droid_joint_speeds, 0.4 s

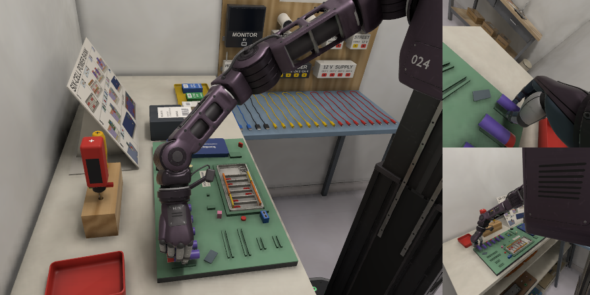R joints 53 25 -80 43 112 -44 -77, 548 -119 47, 0 0 -100, 32 95 0, 6, tips 12 25 104, 13 50 105, 6 37 57, -8 34 51, -17 34 47. Torso joints 871. Base. Camera 736 280 603, -45 -70 -55, -86 51 7

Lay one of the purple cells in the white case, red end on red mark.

[0.07, 0.46, -0.28, 0.83, -0.12, 0.26, 0.46, 1.00, 0.000, 0.000, 0.000, 0.000, 0.000, 0.000, 0.000, 0.000, -0.005, 0.000, 0.000, -0.006, -0.001, 0.000, -0.005, -0.001, 0.000, 0.000, 0.000]
